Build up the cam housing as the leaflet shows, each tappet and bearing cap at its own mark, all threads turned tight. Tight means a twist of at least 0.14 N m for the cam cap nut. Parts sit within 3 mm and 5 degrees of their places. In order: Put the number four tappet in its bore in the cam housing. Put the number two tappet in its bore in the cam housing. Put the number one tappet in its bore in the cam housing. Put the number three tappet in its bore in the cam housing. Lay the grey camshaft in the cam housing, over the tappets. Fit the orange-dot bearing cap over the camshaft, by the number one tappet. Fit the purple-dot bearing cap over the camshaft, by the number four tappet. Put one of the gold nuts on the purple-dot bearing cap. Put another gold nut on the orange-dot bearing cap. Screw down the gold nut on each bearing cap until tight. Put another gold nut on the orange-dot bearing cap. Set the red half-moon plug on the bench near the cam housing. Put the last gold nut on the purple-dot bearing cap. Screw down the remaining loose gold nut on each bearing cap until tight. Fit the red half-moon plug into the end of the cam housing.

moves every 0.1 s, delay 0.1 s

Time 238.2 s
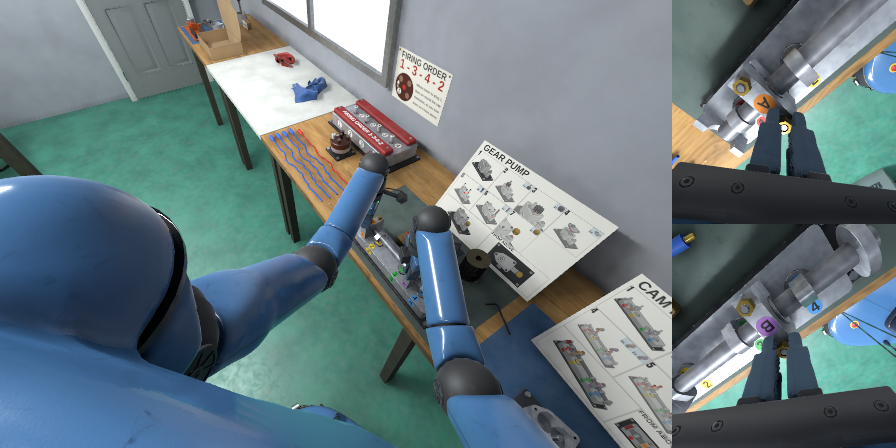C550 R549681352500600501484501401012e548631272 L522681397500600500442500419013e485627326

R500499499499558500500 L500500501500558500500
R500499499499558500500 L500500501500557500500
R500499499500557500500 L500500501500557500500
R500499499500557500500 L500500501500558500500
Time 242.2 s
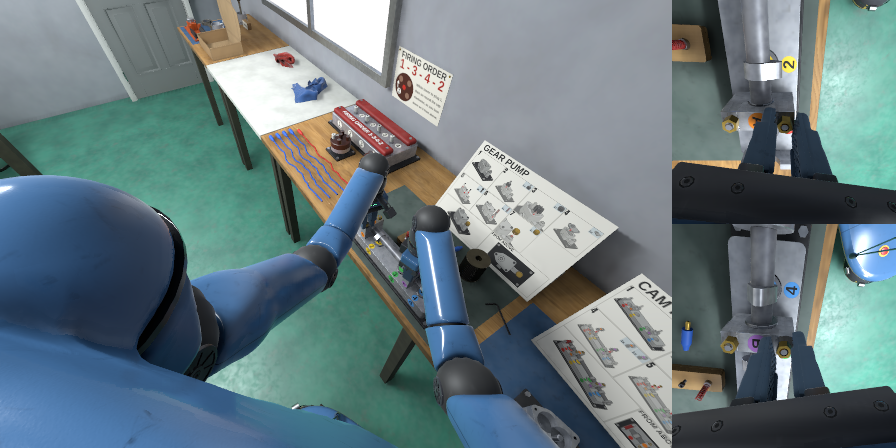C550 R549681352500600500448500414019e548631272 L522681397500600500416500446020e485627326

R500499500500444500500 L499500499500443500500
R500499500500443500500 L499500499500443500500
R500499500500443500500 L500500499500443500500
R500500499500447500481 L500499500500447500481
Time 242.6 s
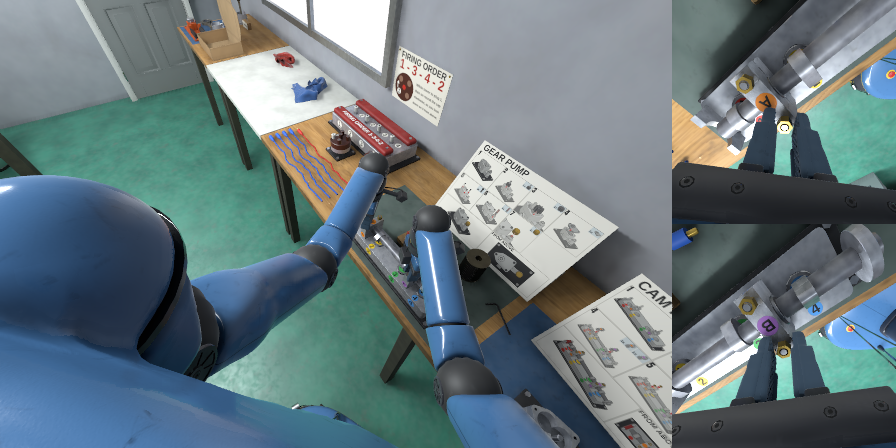C550 R549681352500600500532500405019e548631272 L522681397500600500487500401020e485627326

R500500499500467500500 L500499500500467500500
R499500500500488500500 L500499500500488500500
hold
hold
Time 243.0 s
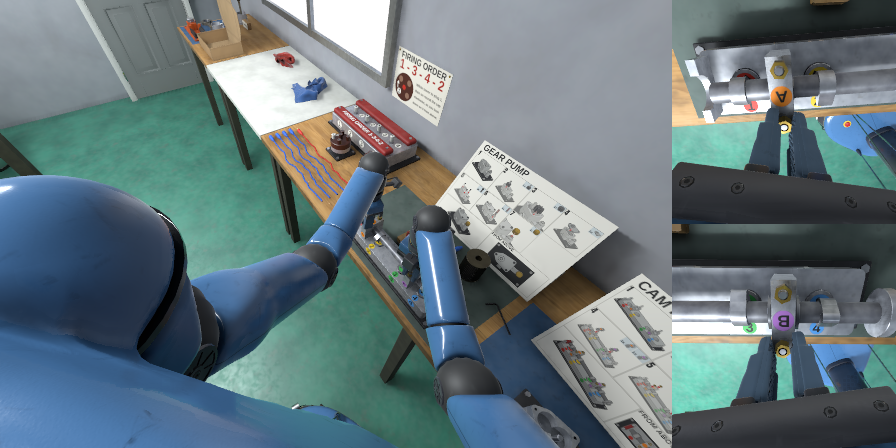C550 R549681352500600500568500426013e548631272 L522681397500600499528499404013e485627326

hold
hold
R500499499500524500500 L500500500501525500500
R500499499500549500500 L500500500501549500500
R500500499500557500500 L500500501500556500500
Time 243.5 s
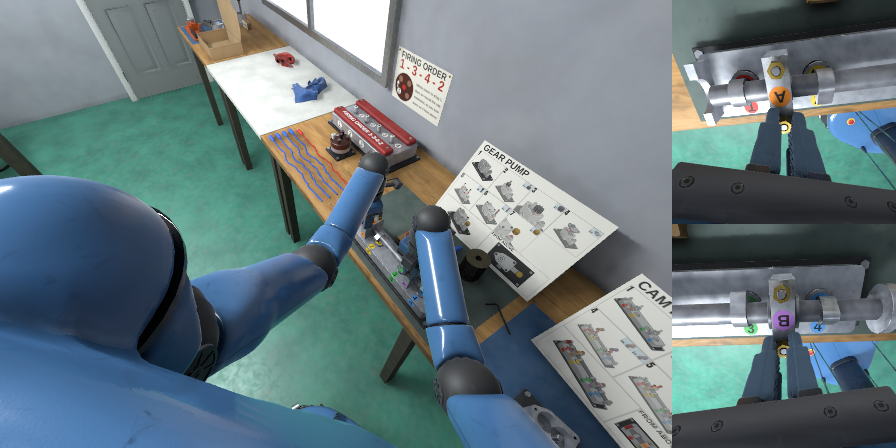C550 R549681352500600500547500412012e548631272 L522681397500600500502500400013e485627326

R500500499500557500500 L500500501500557500500
R500500499500557500500 L500500501500557500500
R500500499500556500500 L500500501500557500500
R500500499500556500500 L500500501500557500500
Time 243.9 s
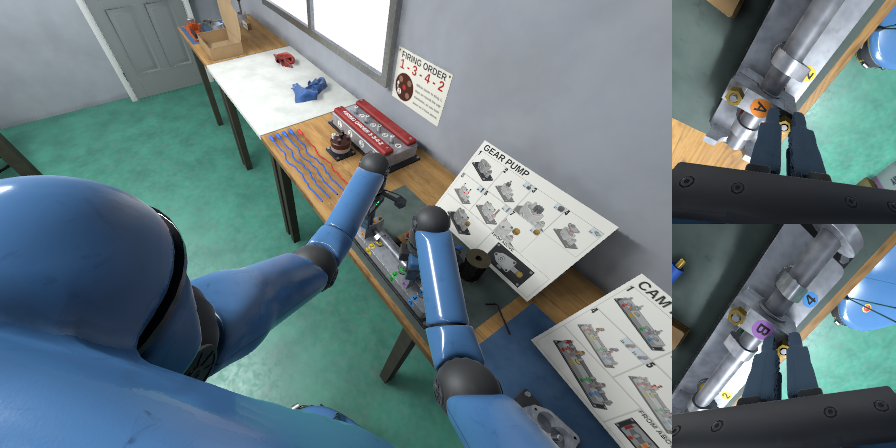C550 R549681352500600501462501407012e548631272 L522681397499600500425499433013e485627326

R500500499500557500500 L500500501500557499500
R500500499500557500500 L500500501500557499500
R500500499500557500500 L500500501501557500500
R500500499500557500500 L500500501501557500500
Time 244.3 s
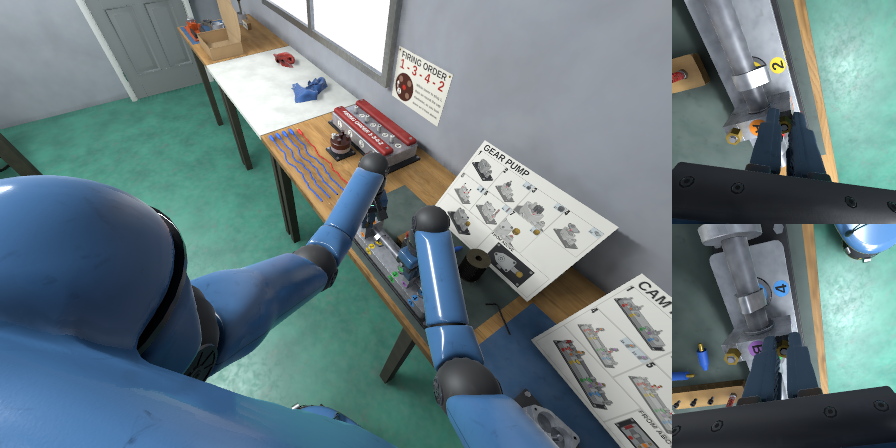C550 R549681352501600501405501469012e548631272 L522681397500600500401500514013e485627326

R500500499500557500500 L500500501500557500500
R500500499500557500500 L500500501500558500500
R500500499500557501500 L500500500500557499500
R500500499500557501500 L500500500500557499500
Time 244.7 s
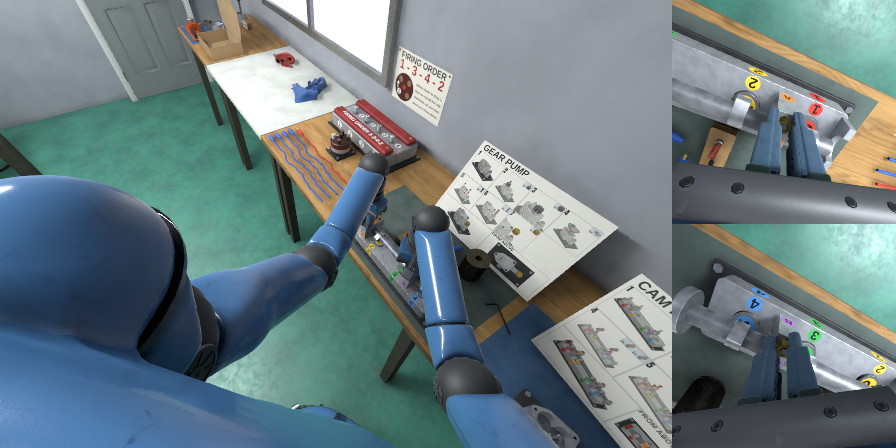C550 R549681352501600500415501553012e548631272 L522681397500600500447500585013e485627326

R500500499500557500500 L500500500500557500500
R500500499500557500500 L500500500501557500500
R500500499500557500500 L500500500501557500500
R500500499500557500500 L500500500500557500500
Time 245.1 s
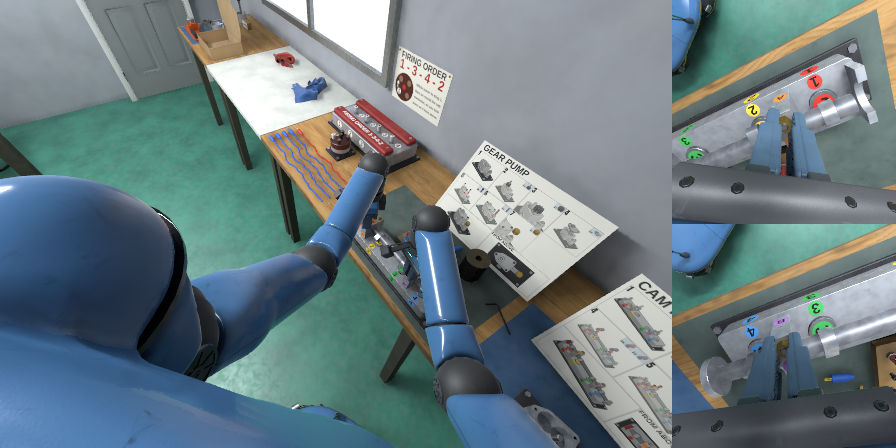C550 R549681352500600500487500599012e548631272 L522681397500600500532500595013e485627326

R500500499500556500500 L500500500500557500500
R500500499500556500500 L500500500500557500500
R500500499500557500500 L500500500500556500500
R500500499500557500500 L500500500500556500500
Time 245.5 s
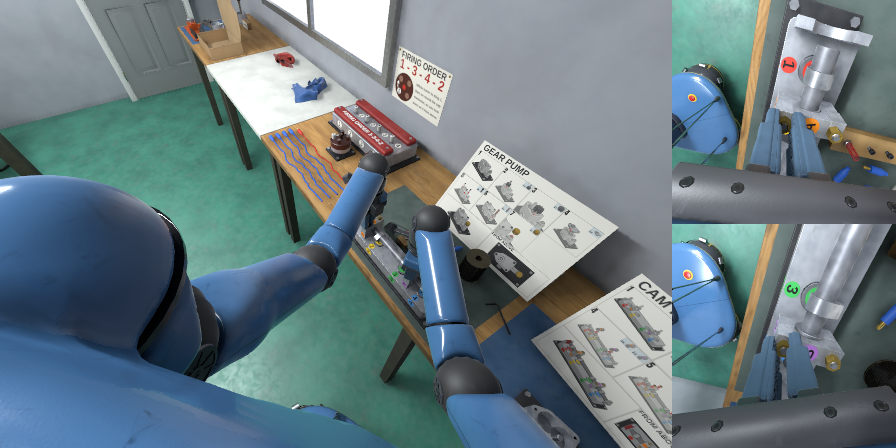C550 R549681352500600500567500574012e548631272 L522681397500600500593500537013e485627326

R500500499500553500510 L500500500500553500510
R500500499500533500507 L500500500500534500507
R500500499500508500500 L500500500500509500500
R500499499500479500500 L500500500500479500500
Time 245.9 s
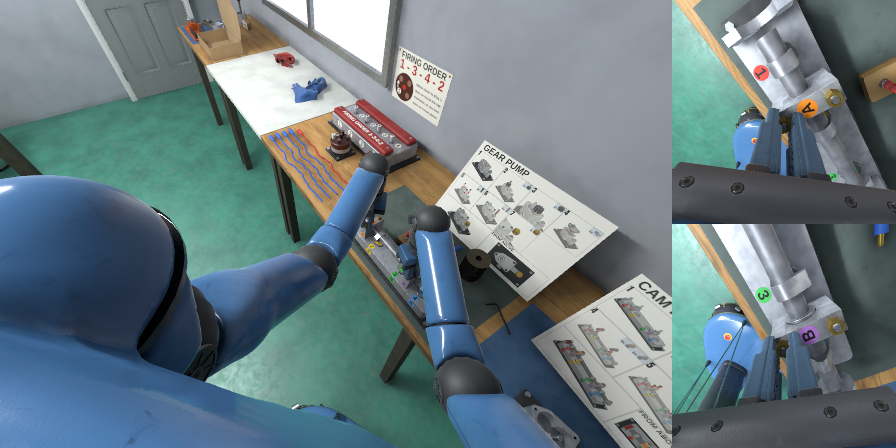C550 R549681352500600500598500522017e548631272 L522681397500600500597500476013e485627326

R500499500500456500500 L500500500500456500500
R500500500500447500500 L500499500500447500500
R500500500500446500500 L500499500500445500500
R500499500500446500500 L500499500500445500500
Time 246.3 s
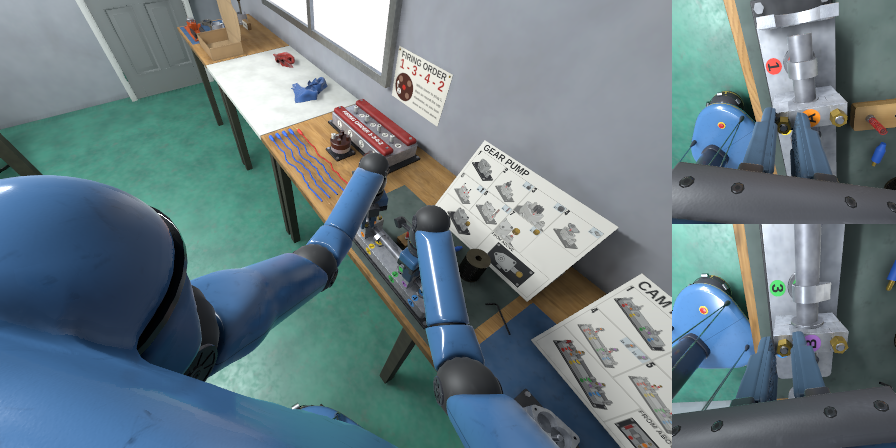C550 R549681352500600500564500576019e548631272 L522681397500600500592500540020e485627326

R500499500500446500500 L500500500500446500500
R500499500500445500500 L500500500500446500500
R500500500500445500500 L500499499500445500500
R500500500500446500500 L500499499500445500500
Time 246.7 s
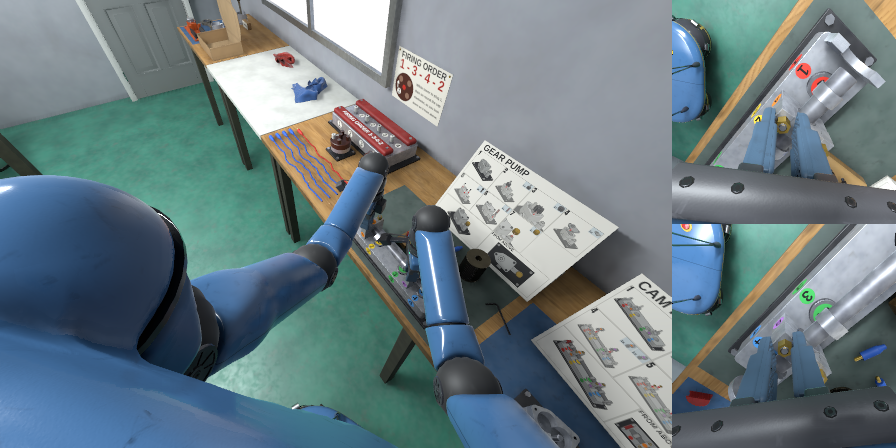C550 R549681352500600500486500599019e548631272 L522681397500600500532500595020e485627326

R500499499499446500500 L500500500500446500500
R500499499499446500500 L500500500500446500500
R500500500500445500500 L500499500500445500500
R500500500500445500500 L500500499500446500500
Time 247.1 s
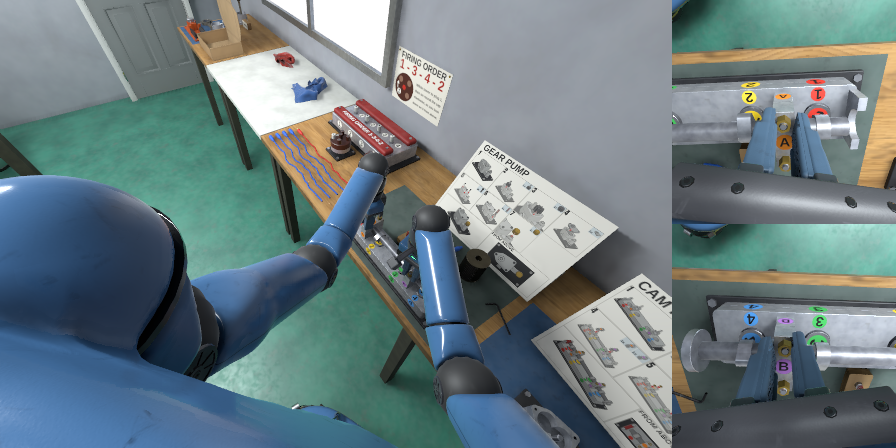C550 R549681352500600500417501557019e548631272 L522681397500600500451500587020e485627326

R500499500500446500500 L500500499500446500500
R500499500500446500500 L500499500500446500500
R500500500500445500500 L500499500500445500500
R500500500500445500500 L500500500500445500500
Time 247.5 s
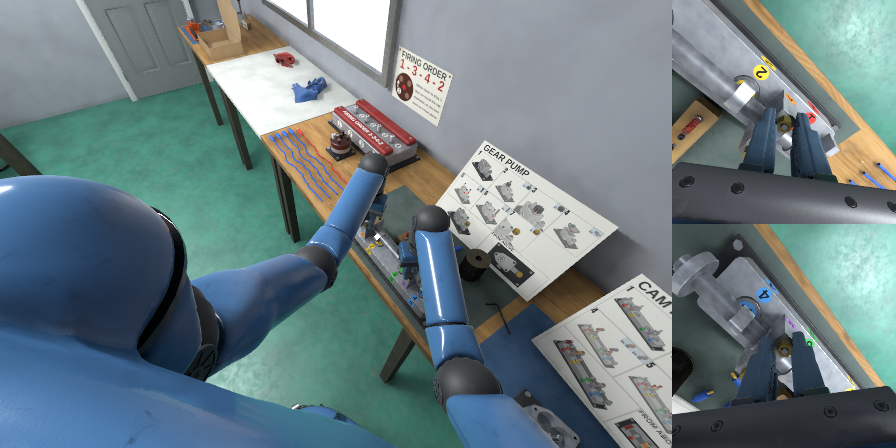C550 R549681352501600500403501476019e548631272 L522681397500600500402500522020e485627326

R500500500500446500500 L500500500500446500500
R500499500500446500500 L500499500500446500500
R500499499500449500481 L499499499500449500481
R500499499500468500500 L499500499500468500500
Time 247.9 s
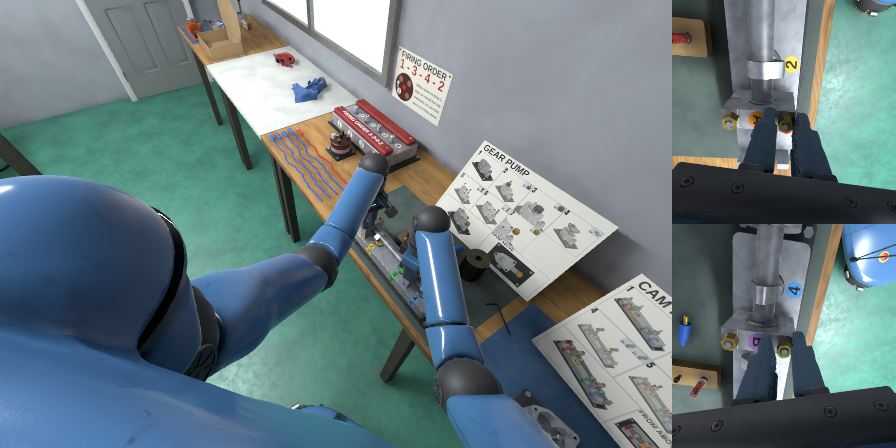C550 R549681352500600500452500412019e548631272 L522681397500600500418500443020e485627326

R500500500500489500500 L500500500500489500500
R499500500500498500500 L500499500500498500500
hold
hold
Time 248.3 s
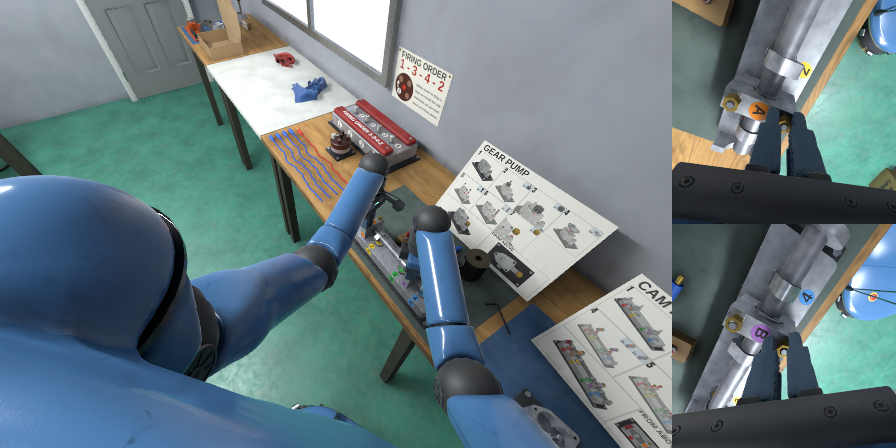C550 R549681352500600500470500405012e548631272 L522681397500600500431500428013e485627326

hold
hold
R499500499500522500500 L500499500500522500500
R499500499500545500500 L500499500500544500500
R499500500500552500500 L500499500500551500500
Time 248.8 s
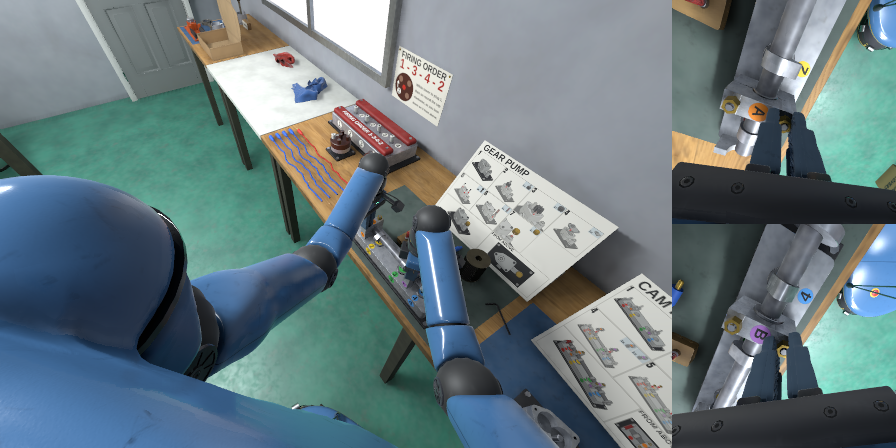C550 R549681352500600500448501414012e548631272 L522681397500600500416500446013e485627326

R500500500500552500500 L500499500500552500500
R500500500500552500500 L500499500500552500500
R500500500500552500500 L500499500500552500500
R500500500500552500500 L500499500500552500500
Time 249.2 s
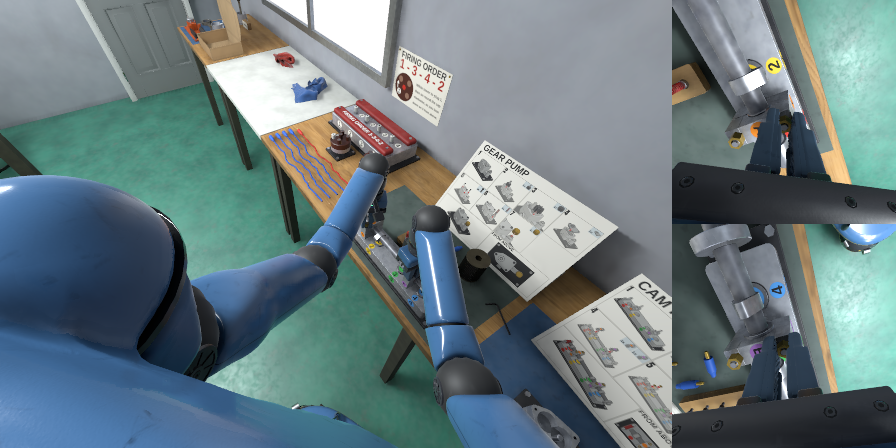C550 R549681352500600500403500478012e548631272 L522681397500600500403500522013e485627326

R500500500500552500500 L500499500500552500500
R500500500500552500500 L500499500500551500500
R500500500500552500500 L500499500500551500500
R501500500500552500500 L500499500500552500500
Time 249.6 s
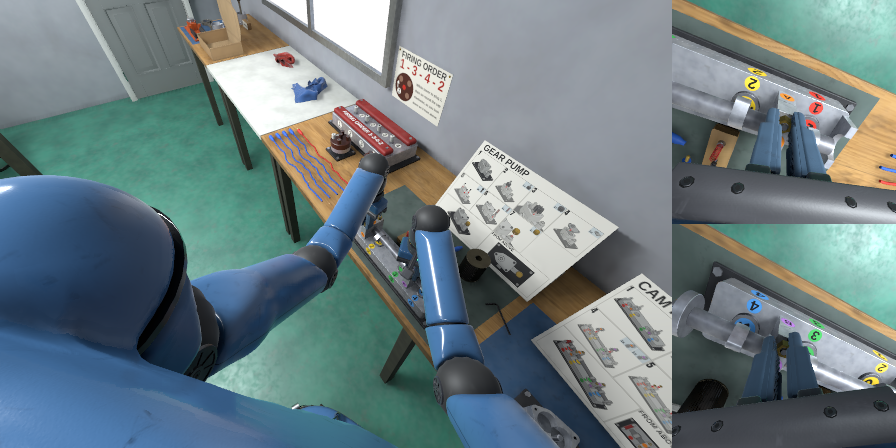C550 R549681352500600500416500554012e548631272 L522681397500600500448500585013e485627326

R501500500500552500500 L500499500500552500500
R501500500500552500500 L500499500500552500500
R501500500500552499500 L500499500500552500500
R501500499500552499500 L500499500500552500500
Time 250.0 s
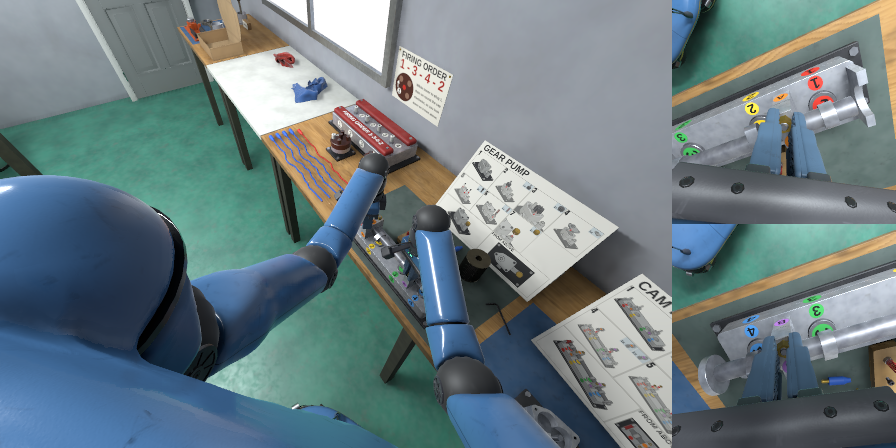C550 R549681352500600500480500598012e548631272 L522681397500600500525500597013e485627326

R501500499500549500500 L499499501500548500500
R501500499500530500500 L500499501500530500500
R501500499500510500500
L500499501
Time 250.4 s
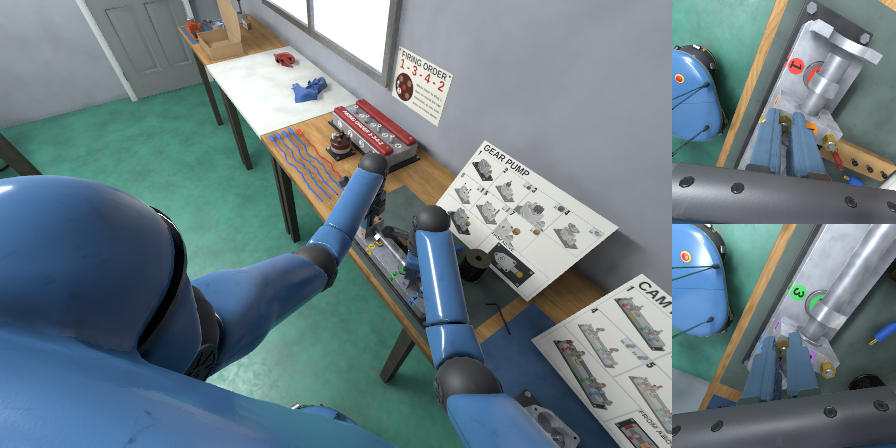C550 R549681352500600500536500593012e548631272 L522681397500600499573500568013e485627326

hold
R501500499500504500500 L500499501500504500500
R501500499499524500500 L500499501500524500500
R501500499499546500500 L500499501501546500500
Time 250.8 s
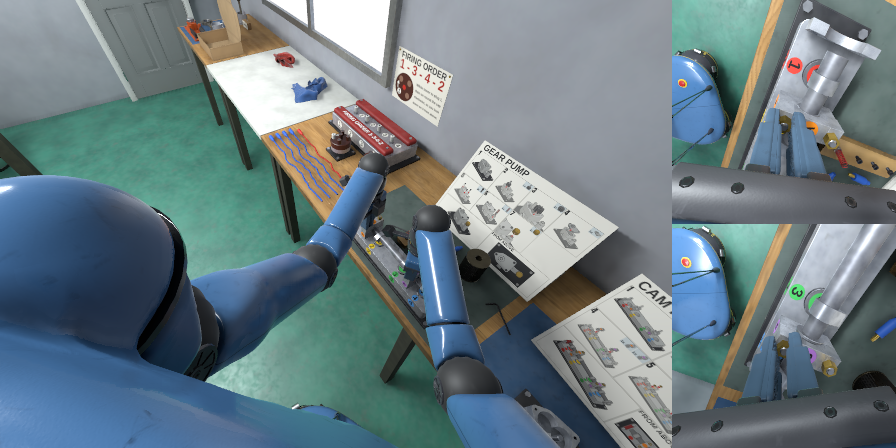C550 R549681352499600500544500590012e548631273 L522681397500600499578500562013e485627327

R501500499500556500500 L500499501501556500500
R501500498500554499500 L500499501501554500500
R501500498499534500500 L500499501501534500500
L500499499500512500500
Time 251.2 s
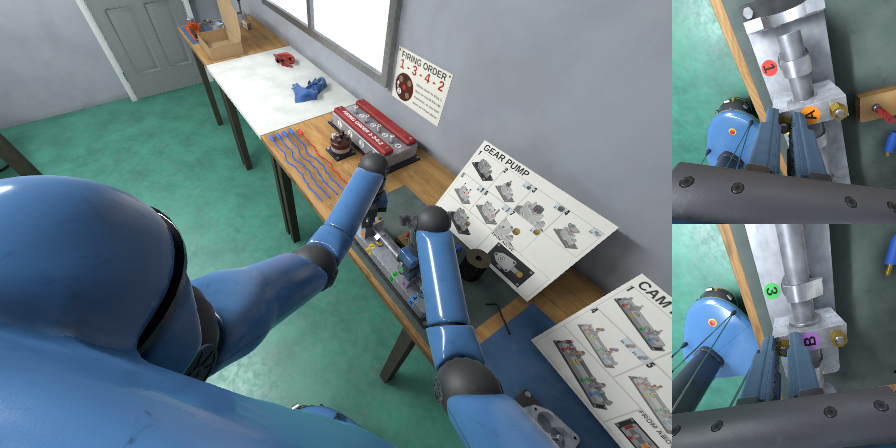C550 R549681352500600500594500535014e548631272 L522681397500600500600500491014e485627326

R500500500500502500500 L500500499
hold
R500500500500501499510 L500500499500500500510
R500500500500501500506 L500500499500501500506
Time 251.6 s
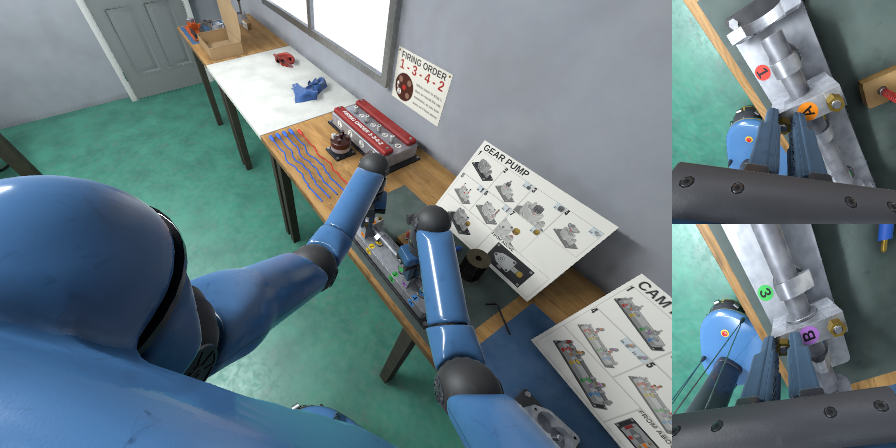C550 R549681352499600500595501531014e548631272 L522681397500600500599500487014e485627326

R500500500500501500500
hold
hold
L500499500
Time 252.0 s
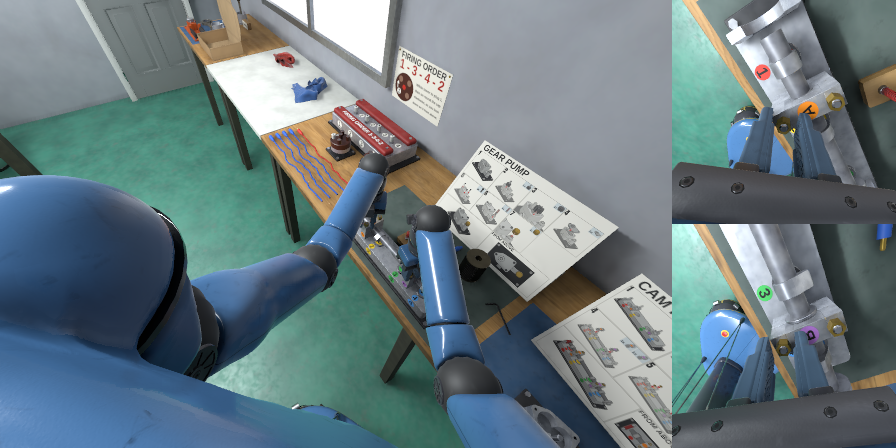C550 R549681352500600500596500530020e548631272 L522682397500600500599500486020e485627326

hold
hold
hold
R500491500 L500490500
R500481500 L500481499500499500500
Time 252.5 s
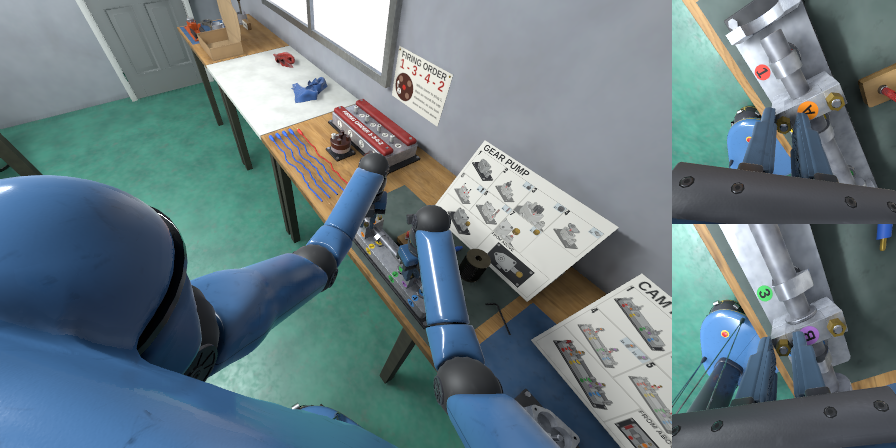C550 R549680352500600500596500530020e548631272 L522680397500600500599500486020e485627326

R500479500501500500500 L501481498499494498500
R501481501502500500500 L503485495498488495504
R503482502503501500500 L504486491497479492500
R504482502503501500500 L506488488495471490510
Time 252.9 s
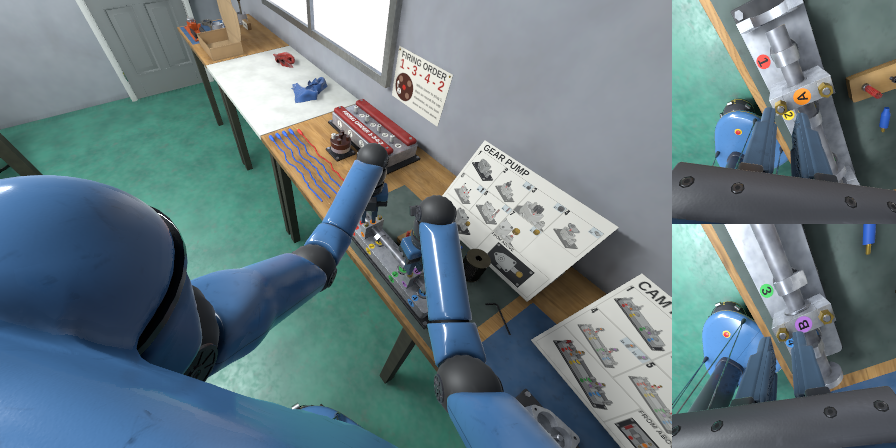C550 R550671352500600503596499529020e549630273 L523672395507600498600493505020e484628326

R503482502504501499500 L508489483491467489500
R503483503504501499500 L509491477488465488506
R503486502504500500500 L510493473486464489500
R503488501504500500500 L510496469483464491506
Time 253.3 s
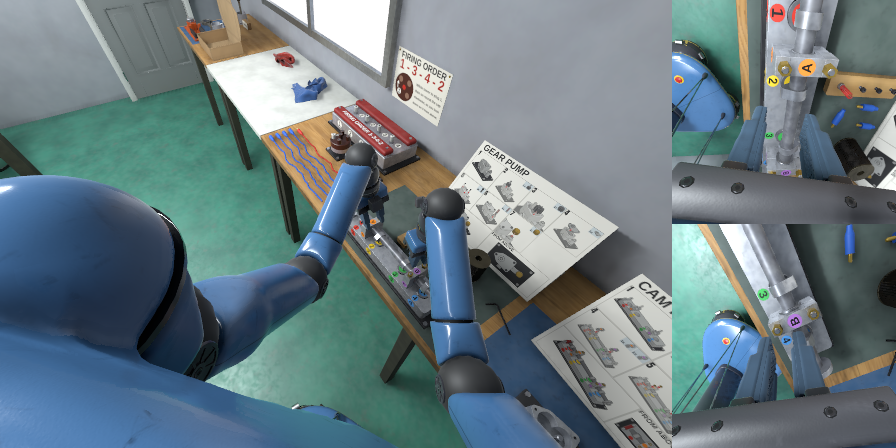C550 R551664354501600509596497528020e549631272 L527668385527596490581483557036e479634321

R502491500503501499500 L511499466481465493500
R502493500503501500500 L511501464478466494504
R501494500502501500500 L511503462476468495500
R501495500502501500500 L511504462474469496505
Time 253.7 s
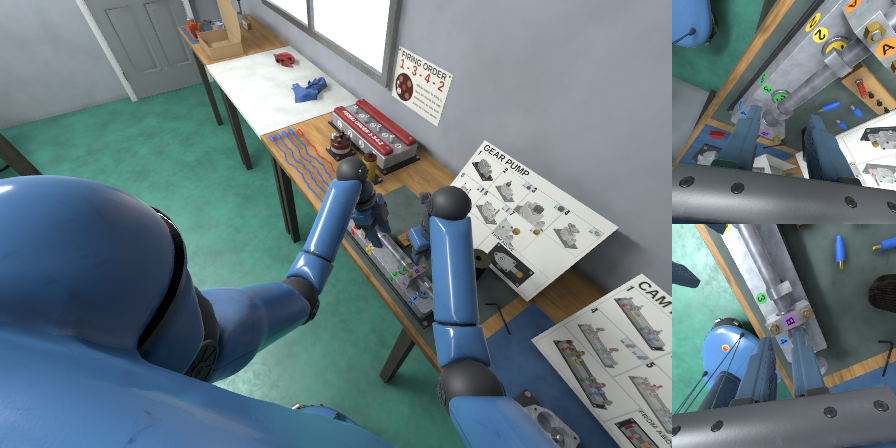C550 R552661354501599513596495526020e549632272 L531669369544588479540502592046e475640312

R500496501 L511506462473470498500
R500497500501501500500 L511507462472471499505
R500497500501501500500 L511507462470472501500
R501498499 L512507463469473502504
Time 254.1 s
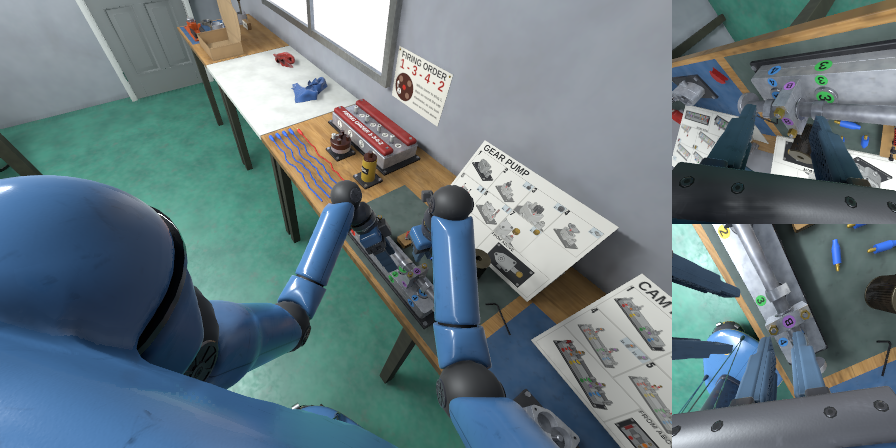C550 R552659354501599515597495525020e549632271 L536672352557575467497543590056e470646301

R501498499501501500500 L513507464469474503500
R500498500502501500500 L514507465468475504504
R500498500 L515507466468476506500
R500498499501501499500 L516507467467477507500
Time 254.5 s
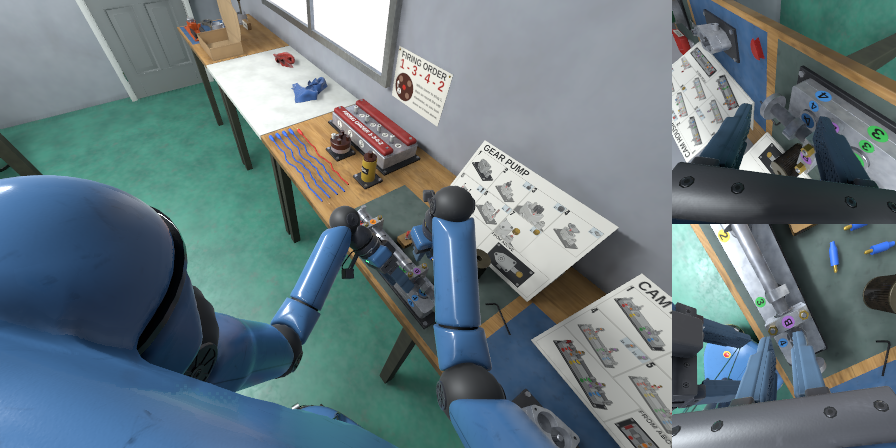C550 R552658354501599517597494524020e549632270 L542675337567561458463577553064e467649291

L518506469467478509500
R500499499501501499500 L520506470467479510500
L522506471467480512500
R500498499501501500500 L523506472467481514500
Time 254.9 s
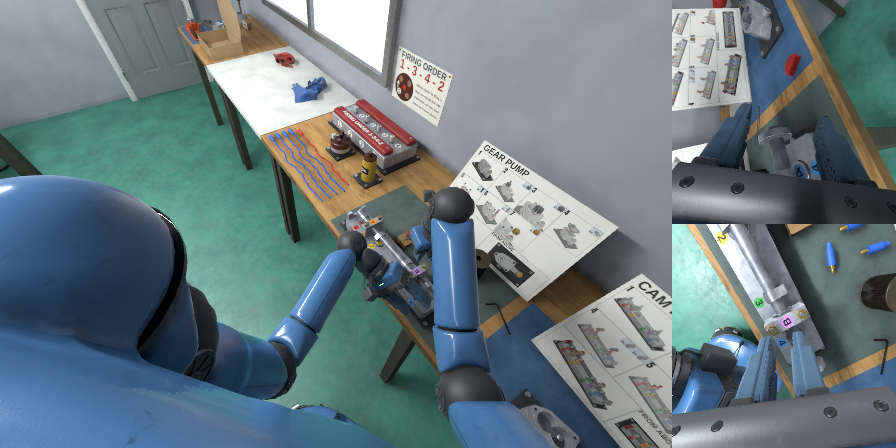C550 R552658353503598518597493523020e549633270 L551678323572550452441581495064e465651284

R500498499501502500500 L525506473468481515500
L526507474468481517500
R500499499501501499500 L526507476470481519500
R499498499501501499500 L527507478473481520500
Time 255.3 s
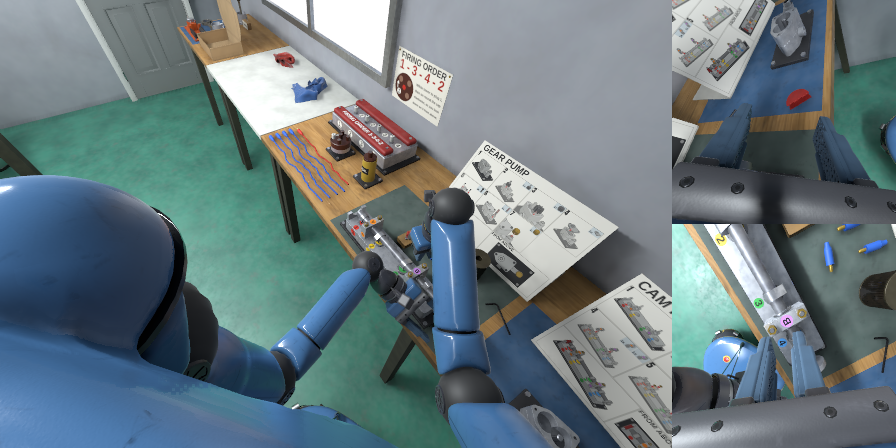C550 R552657353504598520598492520020e549634269 L563681311574546451433548444064e465651281

R499498499 L526510479477481522500
R500499498500501500500 L523512481482482524500
R500499498 L518512485490484523500
R499499497501500500500 L513513490497487520500
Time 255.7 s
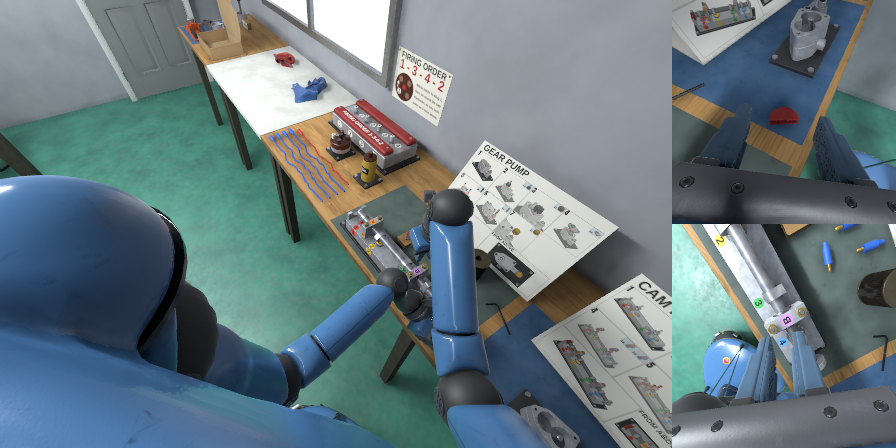C550 R552657352505598520598491519020e549634269 L573686303568559457442507419064e469651280

R498500496501498501500 L509514494501490515500
R497500494501496501500 L507513496502493510500
R495501491501494501500 L506514497502497505500
R493502489502493501500 L505514497501499502500
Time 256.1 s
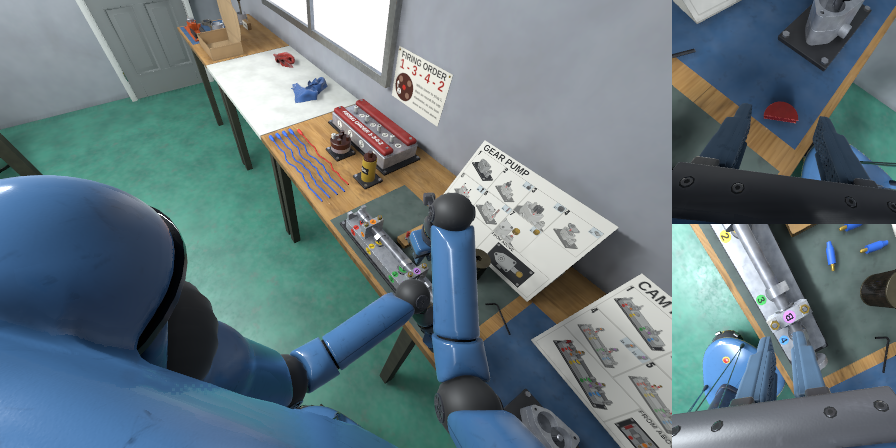C550 R551657350502598522597492524020e548636266 L576693300562571465451500413064e472650280

R496501493501496501500 L502508498
R499500498 L500502499
hold
hold
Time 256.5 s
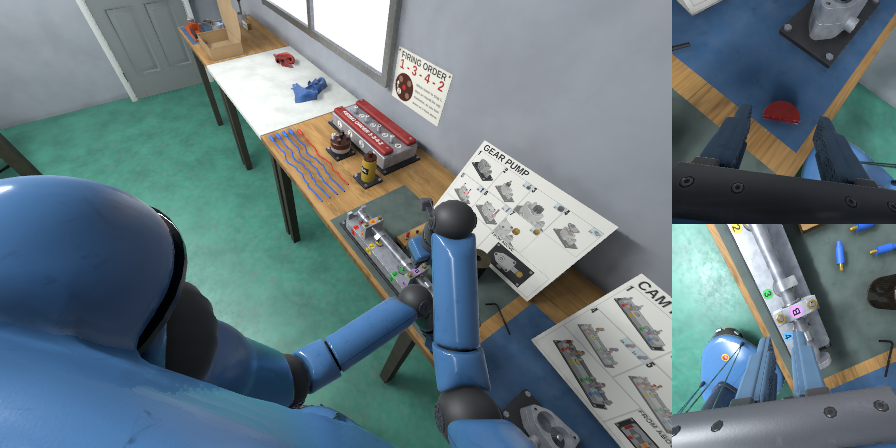C550 R550657348501597523596493528020e548637264 L577695300561571466451500413064e472650280

L502506499500499500497
L505512497500498500495
L506516496500498499500
L507519496
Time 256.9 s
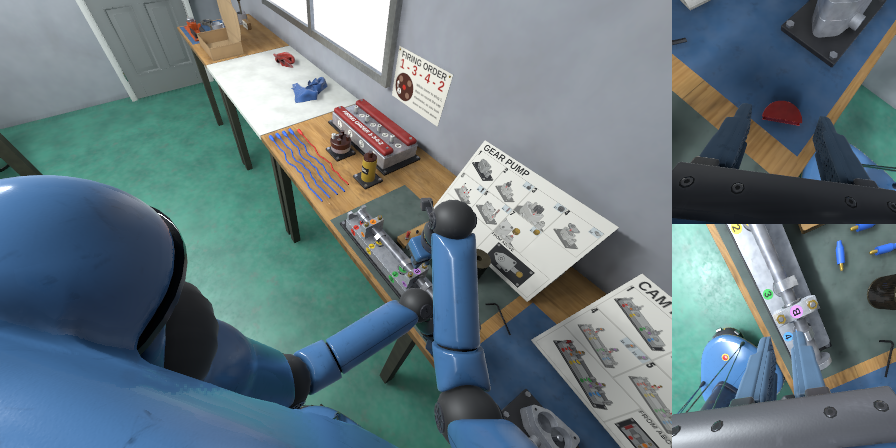C550 R550657348501597523596493528020e548637264 L579700299562571467453500412059e472650280

L506517497500499500500
L505511498
L502505499
L500502499
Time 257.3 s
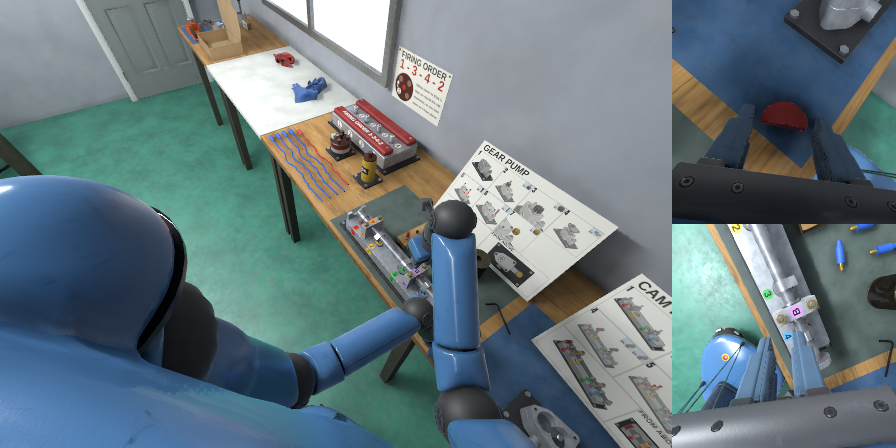C550 R550657348501597523596493528020e548637264 L581705298563571467454500411059e474650280

hold
hold
L500499500500501500500
L500499500500502500460
L500499500500502500460
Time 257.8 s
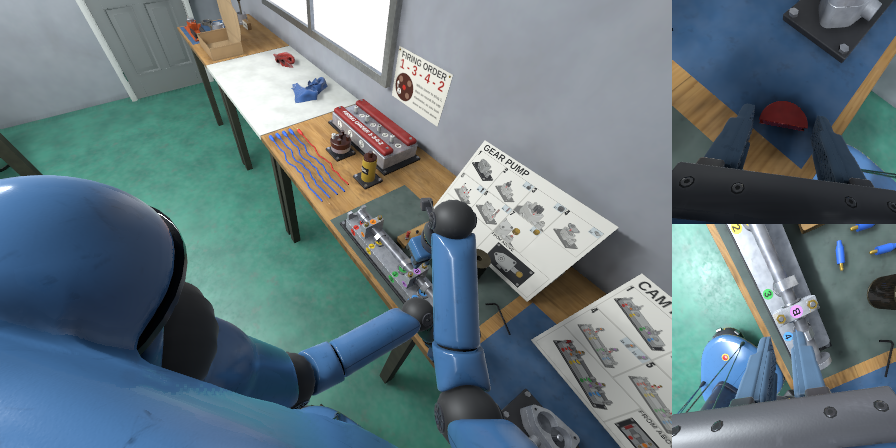C550 R550657348501597523596493528020e548637264 L581705298562571467453500412059e475650281

L500500500500501500460
hold
L500500500500500500460
L500500500500500500490
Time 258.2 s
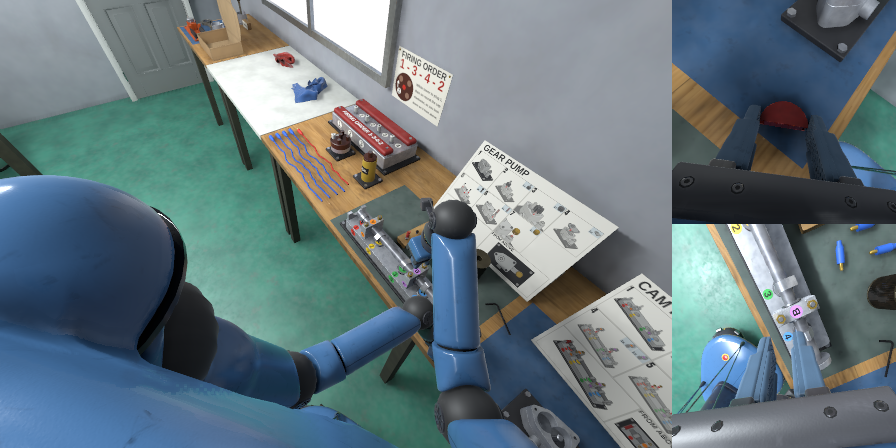C550 R550657348501597523596493528020e548637264 L581705298562571466452500413047e475650281

L500500500500500500490
L500499500500500500490
hold
L500500499
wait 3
L500490500
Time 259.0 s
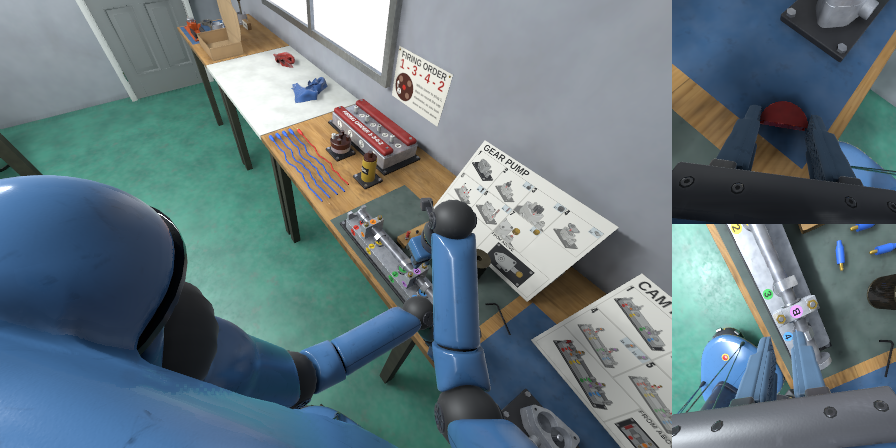C550 R550657348501597523596493528020e548637264 L581705298562571466452500413047e475650281

L500481500
L500479500501502498500
L500481500502505495500
L499484500505510491500
